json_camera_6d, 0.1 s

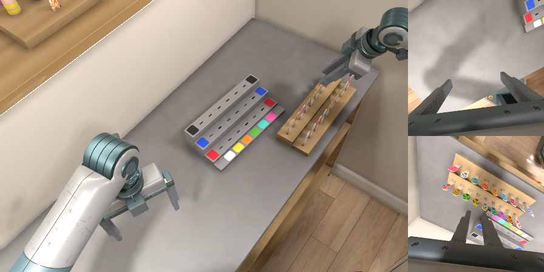R 363 -177 1053, -31 28 91, -34 86 -38, 28. L -127 183 786, 8 56 82, 88 -43 21, 128. Base. Camera 952, -8 -56 -82
{"right": {"position": [0.363, -0.177, 1.053], "rotation": [0.887, 0.429, 0.168, -0.343, 0.858, -0.382], "gripper": 0.028}, "left": {"position": [-0.127, 0.183, 0.786], "rotation": [-0.475, -0.702, 0.531, 0.876, -0.434, 0.209], "gripper": 0.128}, "base": [0.000, 0.000, 0.000]}

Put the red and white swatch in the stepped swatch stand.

{"right": {"position": [0.349, -0.167, 1.044], "rotation": [0.935, 0.303, 0.186, -0.210, 0.892, -0.401], "gripper": 0.028}, "left": {"position": [-0.127, 0.183, 0.786], "rotation": [-0.475, -0.703, 0.529, 0.876, -0.434, 0.209], "gripper": 0.128}, "base": [0.000, 0.000, 0.000]}
